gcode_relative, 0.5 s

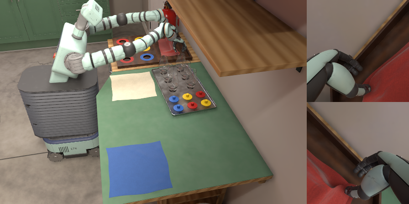R 829 -27 34, 5 0 -100, 100 0 5, 32, tips 12 17 104, 18 62 105, 3 62 105. L 821 170 34, 5 0 -100, -100 0 -5, 33, tips 13 -17 104, 18 -62 105, 3 -62 105. Base. Camera 408 -1582 943, 12 75 -65, 99 -16 0

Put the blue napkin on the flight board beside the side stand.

T1 G91 G1 X-1.9 Y-0.3 Z26.7 A-0.3 B-2.5 C-0.1 S40.4
T1 M100 (thumb) -0.2 -1.4 0.0
T1 M100 (index) 0.1 2.4 0.0
T1 M100 (middle) -0.1 2.5 0.1
T2 G91 G1 X-1.3 Y-0.3 Z27.1 A0.0 B-2.6 C0.0 S41.1
T2 M100 (thumb) -0.2 3.1 0.0
T2 M100 (index) 0.1 -2.5 0.0
T2 M100 (middle) -0.1 -2.5 0.1
